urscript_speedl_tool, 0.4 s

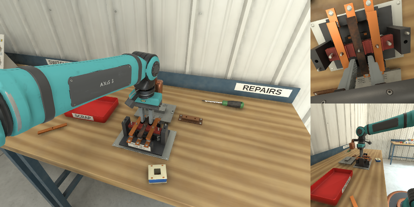R -40 431 484, 0 100 0, -95 0 31, 24. Base. Camera 515, -1 59 81, 100 2 0

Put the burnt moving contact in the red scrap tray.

speedl(in_tool([0.001, 0.000, 0.007, 0.00, 0.00, 0.00]), a=5)
rq_move(200)
set_base([0.000, 0.000, 0.000])
